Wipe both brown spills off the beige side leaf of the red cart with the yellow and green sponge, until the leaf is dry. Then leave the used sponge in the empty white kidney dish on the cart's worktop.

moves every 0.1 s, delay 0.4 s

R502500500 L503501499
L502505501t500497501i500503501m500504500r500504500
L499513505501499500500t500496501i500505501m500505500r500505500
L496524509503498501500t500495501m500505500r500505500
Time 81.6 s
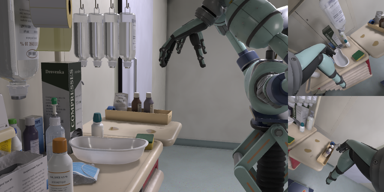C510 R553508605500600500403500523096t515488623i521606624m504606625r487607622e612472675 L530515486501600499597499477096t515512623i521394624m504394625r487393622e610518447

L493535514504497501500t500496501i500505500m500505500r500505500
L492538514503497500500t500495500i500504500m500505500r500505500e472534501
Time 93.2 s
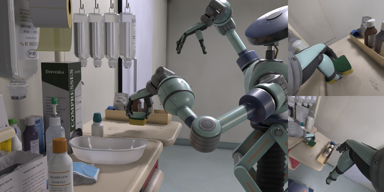C510 R553508605500600500403500523096t515488623i521606624m504606625r487607622e612472675 L493575570496598519596509474051t515488624i521422625m504422625r487425622e553570488

L491487454500498500500
L491488452500498501500
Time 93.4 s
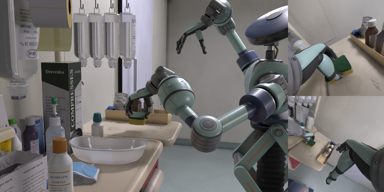C510 R553508605500600500403500523096t515488623i521606624m504606625r487607622e612472675 L493574567496598519596509474051t515488624i521422625m504422625r487425622e553569487

L490490451500497500500
L490492451500497500500
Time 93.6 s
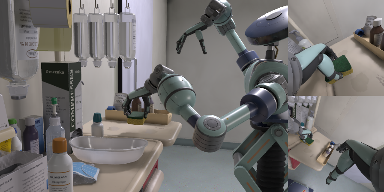C510 R553508605500600500403500523096t515488623i521606624m504606625r487607622e612472675 L491572560496598519596509475051t515488624i521422625m504422625r487425622e555568483

L489495450499498500500
L489498449499498500500
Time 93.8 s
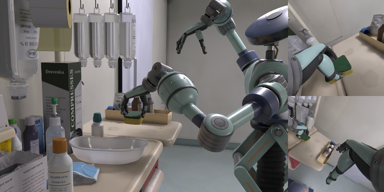C510 R553508605500600500403500523096t515488623i521606624m504606625r487607622e612472675 L489570552496598519597509476051t515488624i521422625m504422625r487425622e558566477

L490499449500497500500
L490500449500497501500
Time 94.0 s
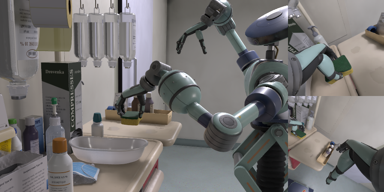C510 R553508605500600500403500523096t515488623i521606624m504606625r487607622e612472675 L486567539495598519597509479051t515488624i521422625m504422625r487425622e562564472

L490500450500498501500
L490500450500498500500e501495498
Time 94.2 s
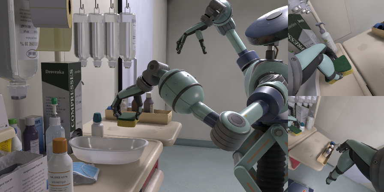C510 R553508605500600500403500523096t515488623i521606624m504606625r487607622e612472675 L484566527495598518598508480051t515488624i521422625m504422625r487425622e566562467

L490500452500497500500
L492500456499497500500
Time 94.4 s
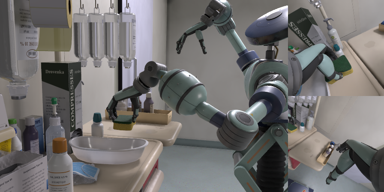C510 R553508605500600500403500523096t515488623i521606624m504606625r487607622e612472675 L482566519495598519598508481051t515488624i521422625m504422625r487425622e571560463

L495500466
L497500477
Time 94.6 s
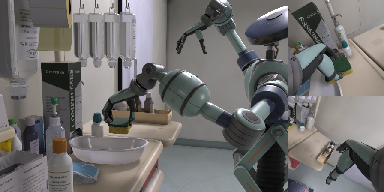C510 R553508605500600500403500523096t515488623i521606624m504606625r487607622e612472675 L479566505494598519598509483051t515488624i521422625m504422625r487425622e574558460

L499500489500499501500
L501500496
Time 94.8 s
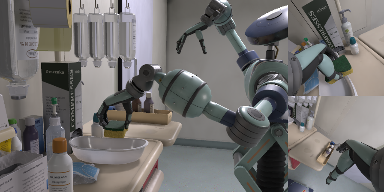C510 R553508605500600500403500523096t515488623i521606624m504606625r487607622e612472675 L476567495494598519599509485051t515488624i521422625m504422625r487425622e576556458

hold
hold
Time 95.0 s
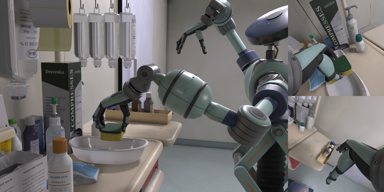C510 R553508605500600500403500523096t515488623i521606624m504606625r487607622e612472675 L475567488494598518599508486051t515488624i521422625m504422625r487425622e577555458

hold
hold
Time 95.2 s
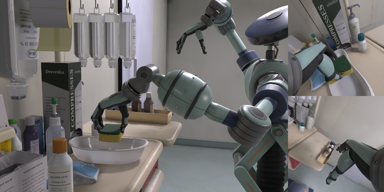C510 R553508605500600500403500523096t515488623i521606624m504606625r487607622e612472675 L474567486494598518599509487051t515488624i521422625m504422625r487425622e577555457

L503500500
hold
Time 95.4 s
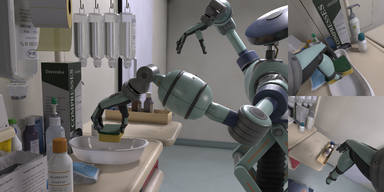C510 R553508605500600500403500523096t515488623i521606624m504606625r487607622e612472675 L474567486493598518599509487051t515488624i521422625m504422625r487425622e577555457

hold
hold
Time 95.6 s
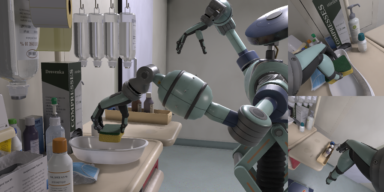C510 R553508605500600500403500523096t515488623i521606624m504606625r487607622e612472675 L474567486493598518599509487051t515488624i521422625m504422625r487425622e577555457

L504507499501499500500
L505514499501498500500
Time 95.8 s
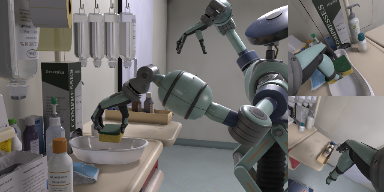C510 R553508605500600500403500523096t515488623i521606624m504606625r487607622e612472675 L474567486493598518599509487051t515488624i521422625m504422625r487425622e577555457

L504518498500498500500
L503520498
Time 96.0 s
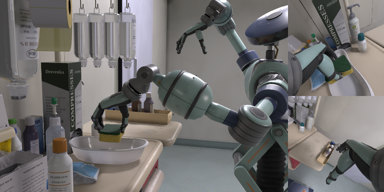C510 R553508605500600500403500523096t515488623i521606624m504606625r487607622e612472675 L474567486493598518599509487051t515488624i521422625m504422625r487425622e577555457

L502520499
L502519499
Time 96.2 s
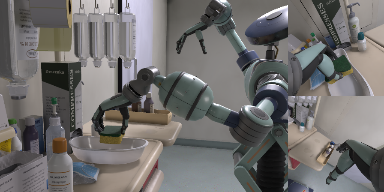C510 R553508605500600500403500523096t515488623i521606624m504606625r487607622e612472675 L475568486493598518599509487051t515488624i521422625m504422625r487425622e578555457

L503518499
L503515499
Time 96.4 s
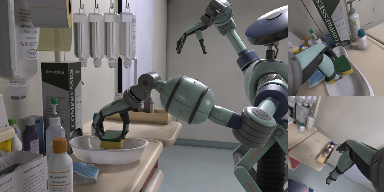C510 R553508605500600500403500523096t515488623i521606624m504606625r487607622e612472675 L475573486493598518599509489051t515488624i521422625m504422625r487425622e580556456

L503509499
hold
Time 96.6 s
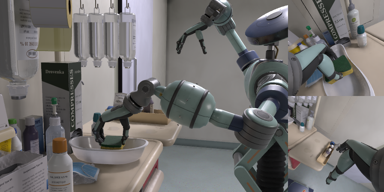C510 R553508605500600500403500523096t515488623i521606624m504606625r487607622e612472675 L475578486493598518599509489051t515488624i521422625m504422625r487425622e581557455

hold
hold
